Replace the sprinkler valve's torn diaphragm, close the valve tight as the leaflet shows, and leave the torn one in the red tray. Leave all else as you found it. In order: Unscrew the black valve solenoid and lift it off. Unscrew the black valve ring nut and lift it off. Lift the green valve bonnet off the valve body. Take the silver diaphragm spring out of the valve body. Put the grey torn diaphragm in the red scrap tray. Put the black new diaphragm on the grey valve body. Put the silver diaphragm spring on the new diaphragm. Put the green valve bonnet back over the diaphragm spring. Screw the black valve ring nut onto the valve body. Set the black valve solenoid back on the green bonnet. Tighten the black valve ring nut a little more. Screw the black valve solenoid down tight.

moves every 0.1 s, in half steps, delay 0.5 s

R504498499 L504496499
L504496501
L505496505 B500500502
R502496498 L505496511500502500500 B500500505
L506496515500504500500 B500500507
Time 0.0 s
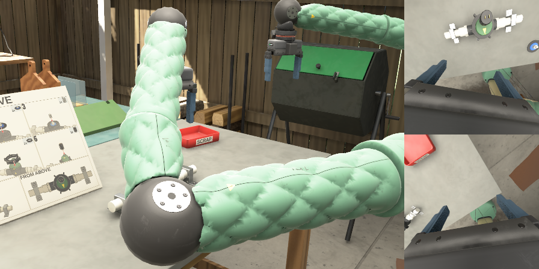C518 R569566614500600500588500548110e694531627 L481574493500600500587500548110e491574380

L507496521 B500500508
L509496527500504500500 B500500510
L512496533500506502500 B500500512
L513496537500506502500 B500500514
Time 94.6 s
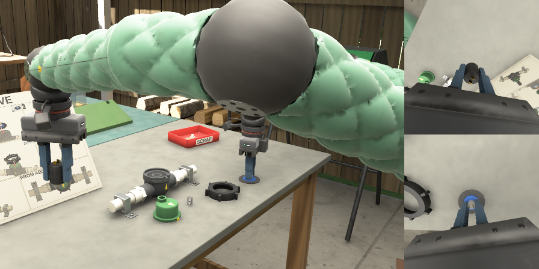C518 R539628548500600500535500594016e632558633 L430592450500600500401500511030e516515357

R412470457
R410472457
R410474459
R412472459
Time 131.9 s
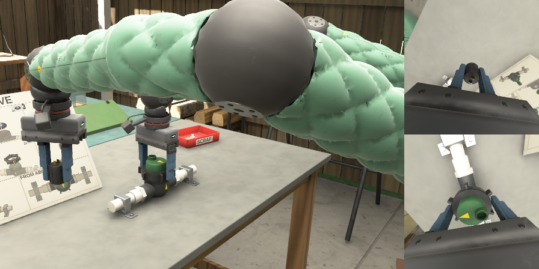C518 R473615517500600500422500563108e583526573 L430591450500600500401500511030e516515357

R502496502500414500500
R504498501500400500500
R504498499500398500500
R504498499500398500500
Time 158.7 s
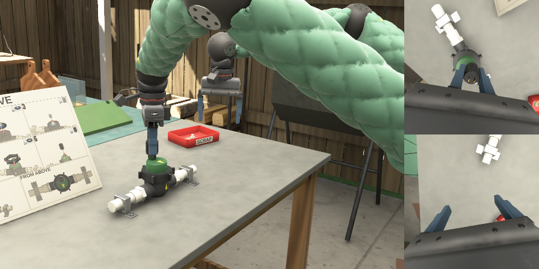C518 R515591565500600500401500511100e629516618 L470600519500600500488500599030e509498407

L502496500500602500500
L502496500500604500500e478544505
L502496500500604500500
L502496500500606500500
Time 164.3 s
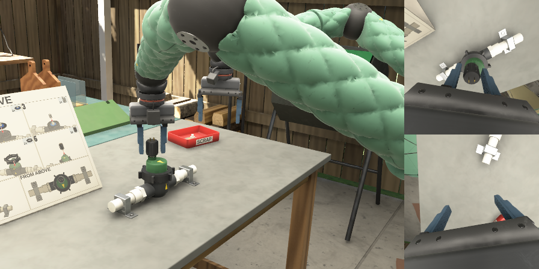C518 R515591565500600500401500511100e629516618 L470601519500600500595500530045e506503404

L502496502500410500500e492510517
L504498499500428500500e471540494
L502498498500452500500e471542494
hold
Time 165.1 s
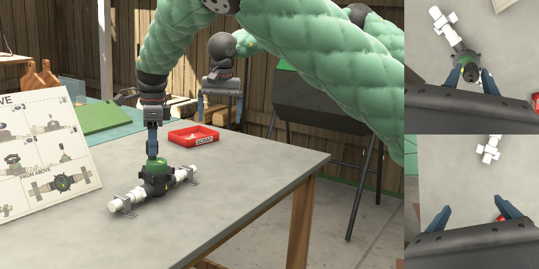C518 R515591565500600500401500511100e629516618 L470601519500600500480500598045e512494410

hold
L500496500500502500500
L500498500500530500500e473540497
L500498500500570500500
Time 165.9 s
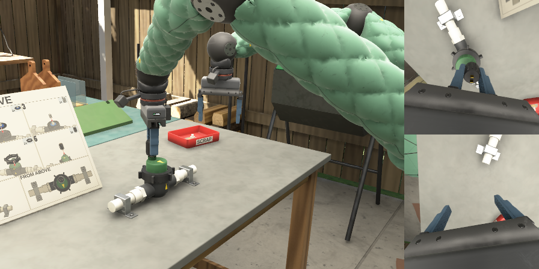C518 R515591565500600500401500511100e629516618 L470601519500600500472500596030e511495409

L500498502500604500500
L500498502500606500500
L500498502500608500500e476546503
L502496502500606500500
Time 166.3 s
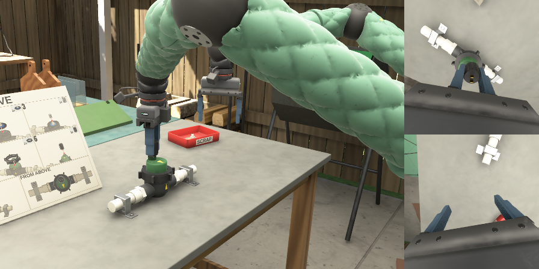C518 R515591565500600500401500511100e629516618 L470601519500600500533500594030e506504404

L502496502500606500500
L502496504500608500500
L502496504500606500500e481540508
L504496503500604500500
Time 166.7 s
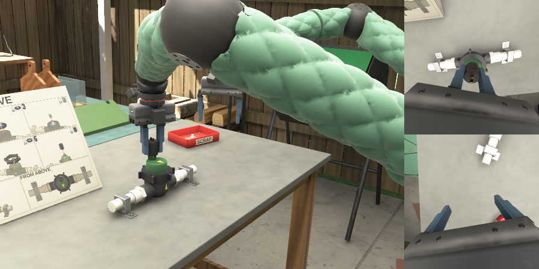C518 R515591565500600500401500511100e629516618 L470601519500600500594500534030e501513400

L504496501500608500500
L504496501500608500500
L504496501500606500500e485534510
L504496501500604500500
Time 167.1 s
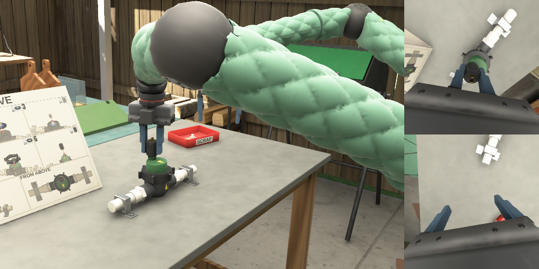C518 R515591565500600500401500511100e629516618 L470601519500600500594500467030e499518398

L506496501500606500500
L506496501500606500500
L506496499500604500500
L506496499500602500500
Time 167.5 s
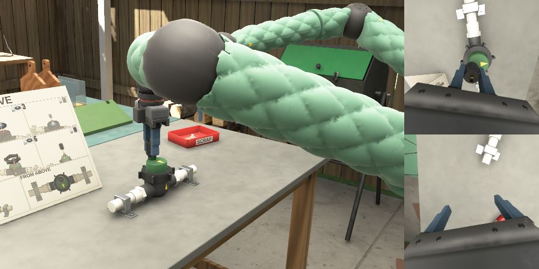C518 R515591565500600500401500511100e630516618 L470601519500600500535500406030e497525396

L506496499500594500500e498498516
L506496499500578500500e502486518
L504496499500552500500
L504496498500522500500
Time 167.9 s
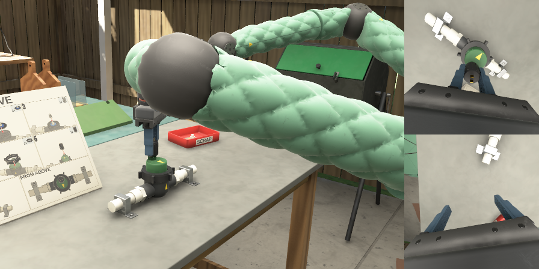C518 R515591565500600500401500511100e630516618 L470601519500600500459500409030e496528396

hold
hold
L504496499
hold
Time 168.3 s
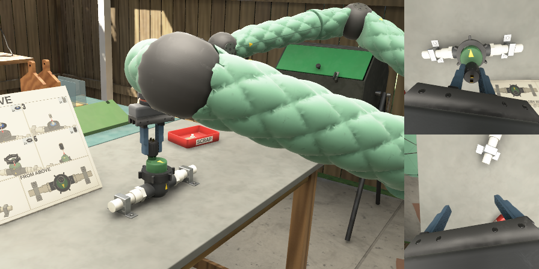C518 R515591565500600500401500511100e630516618 L470601520500600500416500446030e496526396

hold
hold
hold
hold
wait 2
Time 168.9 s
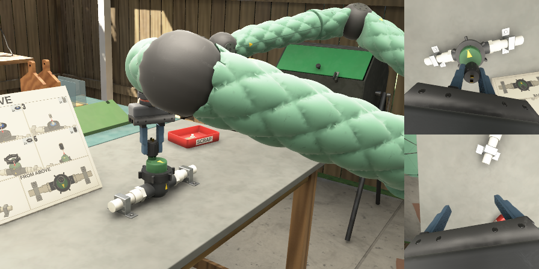C518 R515591565500600500401500511100e629516618 L470601520500600500411500454030e496526396

L504496499500500500515
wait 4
L502498500500472500500
L502498500500430500500
L504496499500404500500
L504494499500398500500e502488518
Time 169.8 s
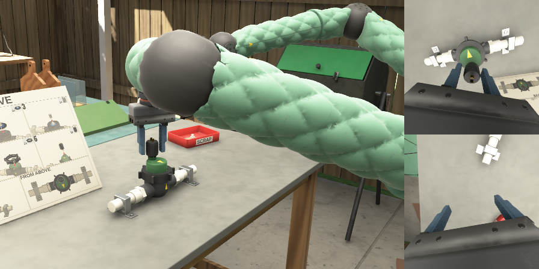C518 R515591565500600500401500511100e629516618 L470601519500600500411500454045e496526396

L504494499500398500500
L502496500500396500500
L502496500500394500500
L504496499498394500500e503484524
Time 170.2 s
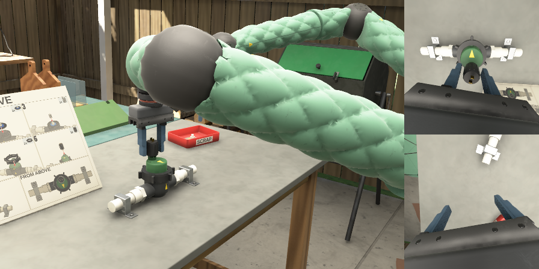C518 R515591565500600500401500511100e629516618 L470601519500600500432500427045e497525397

L504496499498398500500
L502496502500396500500
L502496500500396500500
L504496499500396500500
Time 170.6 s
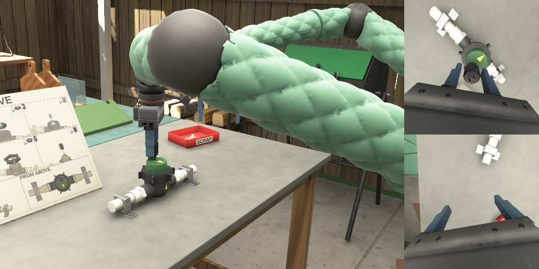C518 R515591565500600500401500511100e629516618 L470601519501600501512500401045e499518398

L504496499500396500500
L502496500498398500500
L502496500498398500500
L502496502500394500500
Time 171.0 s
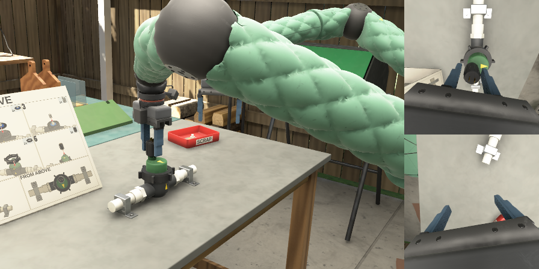C518 R515591565500600500401500511100e629516618 L470601519501600500579500438045e502512400

L504496499500396500500
L504496499500398500500
L504496499500398502500
L502494500500396500500
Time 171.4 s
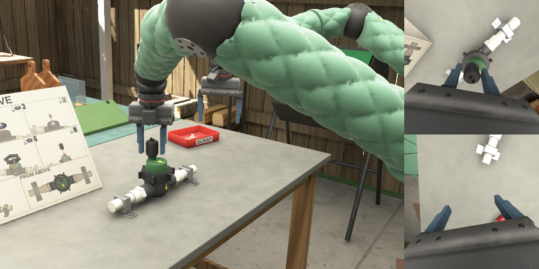C518 R515591565500600500401500511100e629516618 L470601519500600500600500501045e504506403

L502494500500398500500e506490533
L502496500500402500500e497504525
L504498499500410500500e490512517
L504498499500424500500e476532503
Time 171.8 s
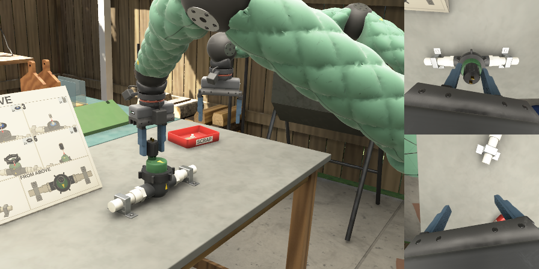C518 R515591565500600500401500511100e629516618 L470601519500600500570500571045e509498407

L504498499500448500500e469542498
L502496500500476500500
hold
L504496501
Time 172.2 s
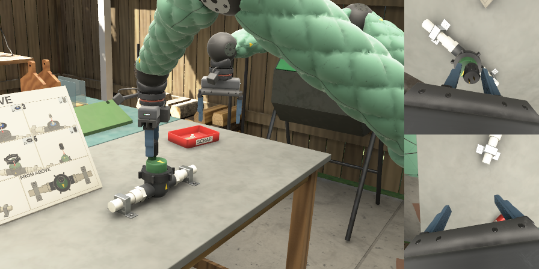C518 R515591565500600500401500511100e629516618 L470601519500600500496500600045e513492411

L504496501500500500471
hold
hold
hold
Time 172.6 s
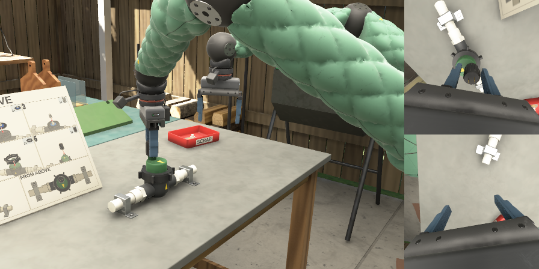C518 R515591565500600500401500511100e629516618 L470601519500600500472500596045e510496408

L502498500500526500500e471546498
L502498500500570502500e457572481
L502498500500600500500
L502498500500608500500
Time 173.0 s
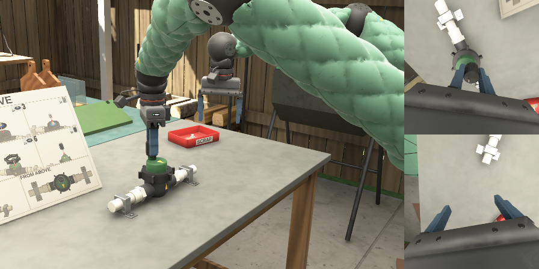C518 R515591565500600500401500511100e629516618 L470601519500600500472500596030e510496408

L502498502500612500500
L502498502500610500500
L502498502500608500500
L502498500500606500500e483532506
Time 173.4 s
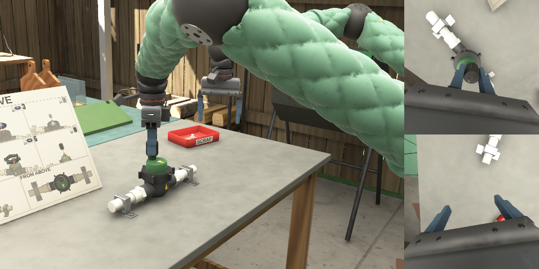C518 R515591565500600500401500511100e629516618 L470601519500600500505500600030e507503405

L502498500500604500500
L502498502500610500500
L502498502500612500500
L502498502500610500500
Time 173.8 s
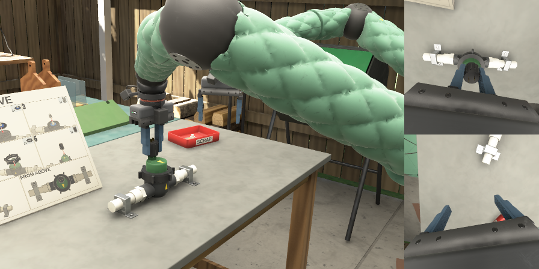C518 R515591565500600500401500511100e629516618 L470601519500600500583500556030e502512400

L502498502500610500500
L502498502500610500500e483540506
L502498502500610500500
L504498499500610500500
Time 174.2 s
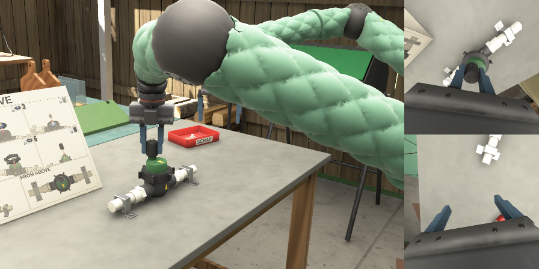C518 R515591565500600500401500511100e629516618 L470601519500600500599500489030e500516399

L504498499500612500500e487532508
L504498501500612500500
L504498501500600500500
L504498501500576500500e499494520
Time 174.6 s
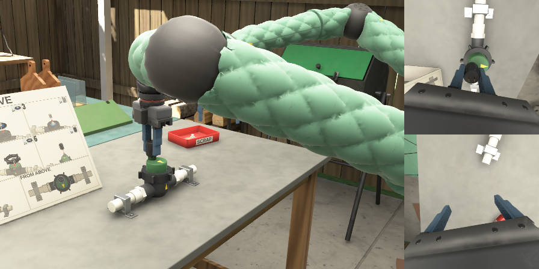C518 R515591565500600500401500511100e629516618 L470601519500600500552500414030e497523397

L504498499500554500500e507470523
L504498499500542500500e509466525
L504498499500536500500e505478524
L504498499500536500500
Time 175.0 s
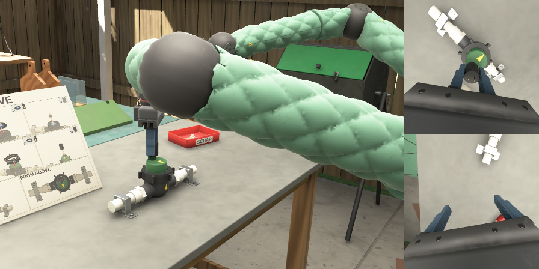C518 R515591565500600500401500511100e630516618 L470601519500600500482500402030e496527396

L504498499500532500500
L504498499500524500500
L504496499500500500500
hold
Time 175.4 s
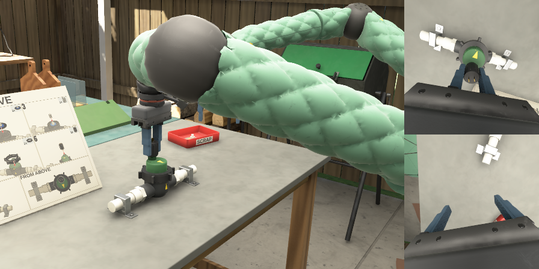C518 R515591565500600500401500511100e630516618 L470601519500600500445500416030e498521397

hold
hold
hold
L504496499500498500515
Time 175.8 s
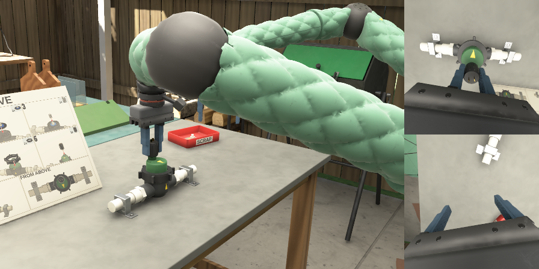C518 R515591565500600500401500511100e629516618 L470601519500600500432500427030e498520398

hold
hold
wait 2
L502488502
L502470502
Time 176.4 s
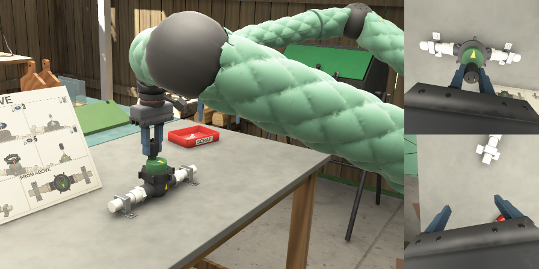C518 R515591565500600500401500511100e629516618 L470601519500600500433500426045e498520398

L504450498
L507434491
L511434472
L518446449
L524462422
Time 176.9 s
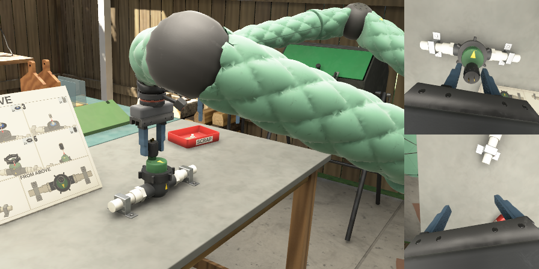C518 R515591565500600500401500511100e629516618 L470600519500600500434500425045e499519398

L530476403
L533484395e514532407
L533488395
L530490401
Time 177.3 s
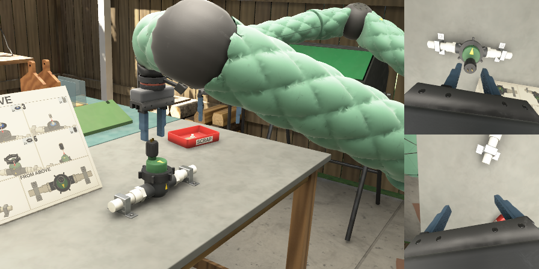C518 R515591565500600500401500511100e629516618 L471587515500600500434500425045e502515390

L529488412
L524490432
L516494454
L509496475
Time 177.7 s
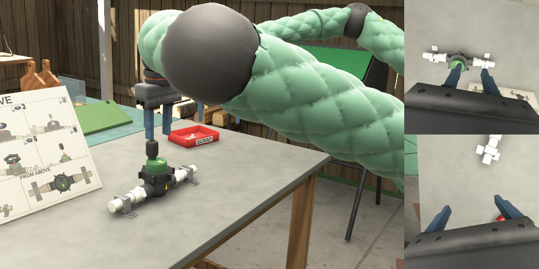C518 R515591565500600500401500511100e629516618 L477583495500600501434500425045e507521368

L505496491
hold
hold
hold
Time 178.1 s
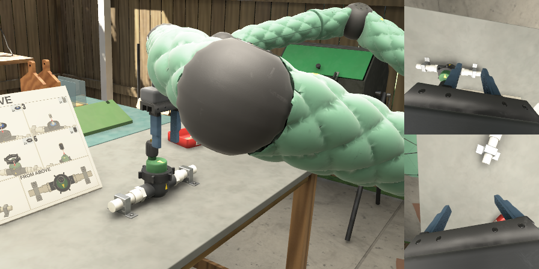C518 R515591565500600500401500511100e630516618 L482581479500600501434500425045e511526355

hold
hold
hold
hold
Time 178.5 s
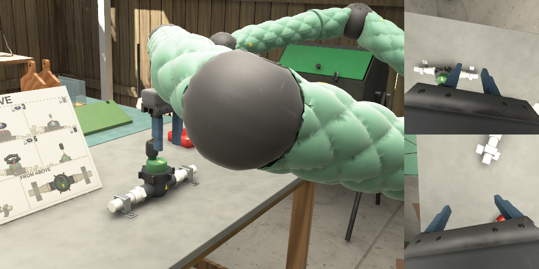C518 R515591565500600500401500511100e629516618 L483582475500600500434500425045e513527352

hold
hold
hold
hold
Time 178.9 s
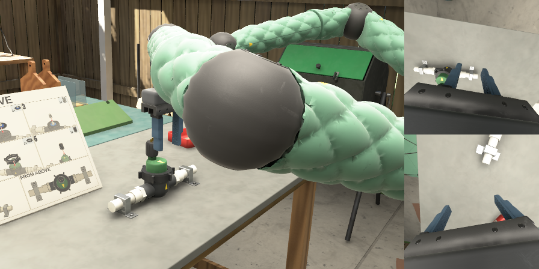C518 R515591565500600500401500511100e629516618 L483581475500600500434500425045e513527352

hold
hold
hold
hold
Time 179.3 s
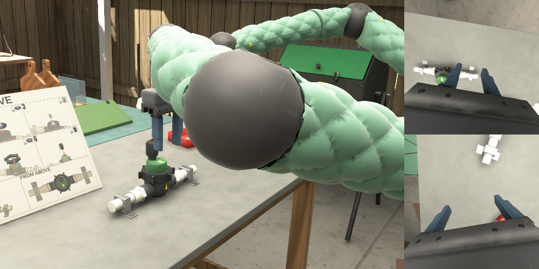C518 R515591565500600500401500511100e629516618 L483582475500600500434500425045e513527352

done
